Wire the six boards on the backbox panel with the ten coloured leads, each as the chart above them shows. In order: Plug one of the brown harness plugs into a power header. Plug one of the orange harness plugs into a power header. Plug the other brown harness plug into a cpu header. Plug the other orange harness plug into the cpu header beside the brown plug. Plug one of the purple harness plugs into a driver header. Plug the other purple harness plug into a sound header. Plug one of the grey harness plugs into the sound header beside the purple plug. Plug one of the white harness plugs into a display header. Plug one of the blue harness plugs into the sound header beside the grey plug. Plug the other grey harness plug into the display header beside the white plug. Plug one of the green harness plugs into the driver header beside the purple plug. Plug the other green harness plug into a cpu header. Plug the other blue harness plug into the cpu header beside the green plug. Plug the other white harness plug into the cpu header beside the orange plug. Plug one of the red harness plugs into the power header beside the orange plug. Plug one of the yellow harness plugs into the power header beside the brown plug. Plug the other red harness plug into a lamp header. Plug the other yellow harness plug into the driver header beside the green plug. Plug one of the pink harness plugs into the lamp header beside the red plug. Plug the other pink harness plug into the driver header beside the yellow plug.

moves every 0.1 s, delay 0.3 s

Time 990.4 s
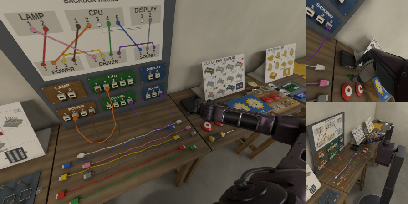C543 R556622368513596525512473596018t512518604i512561605m505536562r492533555l482532550e597566291 E477543

E519500
E544500
E565500
E568500
E550500
hold
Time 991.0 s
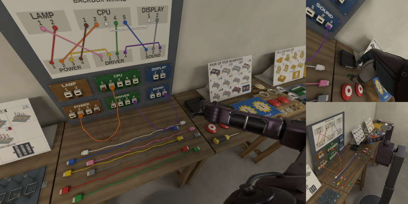C543 R570622361515596524522473594018t512518604i512561605m505536562r492533555l482532550e603566280 E483543

hold
hold
hold
hold
hold
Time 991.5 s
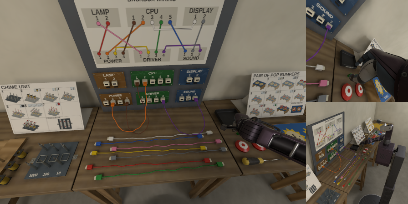C543 R595622342520596520542473587018t512518604i512561605m505536562r492533555l482532550e610566257 E495543

R499502499499498499500
R499506497498496497500
R500512495496494495500
R500517494494491493500
R499520494493489492500
R500522493492488492500
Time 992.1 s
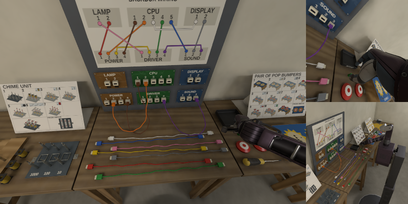C543 R596624341523596518536475590018t512518604i512561605m505536562r492533555l482532550e610566256 E496543

R500522492492488492500
R500522492492488491500
R500522492492487491500
R500522492492488491500
R499521493493489492500
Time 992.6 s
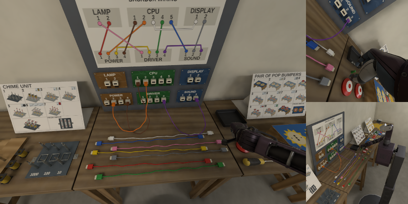C543 R596636337534593511512484598018t512518604i512561605m505536562r492533555l482532550e610569256 E496543

R499519493494490493500
R500514495495492494500
R499508497497495496500
R499503498
R499501499499499500500
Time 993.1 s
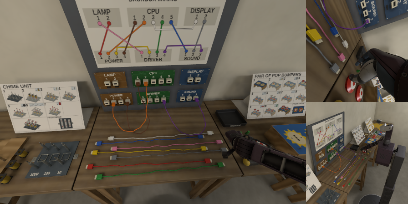C543 R597647333546589507491497600018t512518604i512561605m505536562r492533555l482532550e609573257 E496543

hold
hold
R497503500501500496500
R494508499502501492500
R490513499502501489500
